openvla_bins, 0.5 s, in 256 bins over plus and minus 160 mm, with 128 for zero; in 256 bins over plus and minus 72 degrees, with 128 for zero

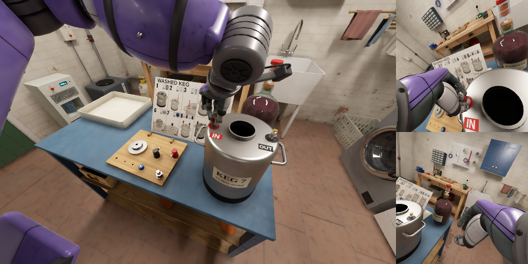R 405 3 190, -25 51 83, 21 -80 56, 20, tips 15 29 125, 24 64 125, 6 64 125, -10 40 66. L 51 -39 387, 0 73 68, 21 66 -72, 16, tips 15 -31 124, 23 -62 125, 5 -62 125, -10 -43 56. Base. Head 18 43. Camera 523, 0 -74 -68

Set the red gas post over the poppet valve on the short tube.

128 128 128 128 128 128 53 128 128 128 128 128 128 128 128 128 128 128 128 128 129 128 128 200 195 4 128 128 128 128 128 128 128 128 128 128 128 128 128 128 128 128 128
